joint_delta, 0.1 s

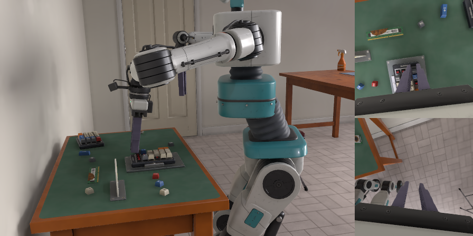R joints 101 91 -99 123 -89 92 -143, 327 -411 912, 0 0 -100, -9 -100 0, 33. L joints 77 50 -91 122 69 -86 93, 401 197 827, 13 5 -99, 33 -94 0, 16. Torso joints 334. Base. Camera 71 1297 1181, 16 -96 -22, -99 -16 -4

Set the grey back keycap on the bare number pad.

L500500500500500500501506 B500500500
